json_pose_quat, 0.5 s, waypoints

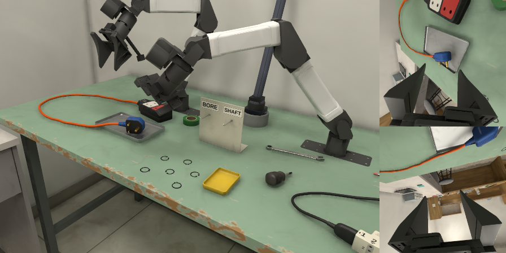R 300 -439 200, 76 1 -65, 1 100 3, 75. L 318 -206 126, 3 -67 -74, -2 74 -67, 75. Camera 1014 400 458, -75 -52 -41, -57 82 2
{"right": {"position": [0.300, -0.439, 0.200], "rotation": [0.419, 0.009, 0.908, 0.011], "gripper": 0.075}, "left": {"position": [0.318, -0.206, 0.126], "rotation": [0.009, -0.016, 0.933, -0.360], "gripper": 0.075}}

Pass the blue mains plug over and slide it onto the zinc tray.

{"done": true}
